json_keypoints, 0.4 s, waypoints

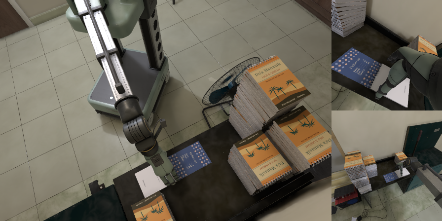R 660 587 68, -15 0 -99, 69 72 -10, 96, tips 15 -12 123, 21 106 124, 4 106 125, -13 107 122. Camera 831 727 902, -41 -23 -88, -31 94 -10
{"arm": {"points": [677.6, 586.7, 186.2, 620.0, 545.1, 73.4, 699.6, 628.7, 61.6], "thumb": [14.9, -12.0, 123.1], "index": [21.1, 105.6, 124.2], "middle": [4.0, 106.3, 125.3], "ring": [-12.5, 106.7, 121.6]}}

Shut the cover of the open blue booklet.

{"arm": {"points": [692.9, 584.3, 157.7, 634.9, 543.1, 45.0, 715.3, 625.9, 33.0]}}
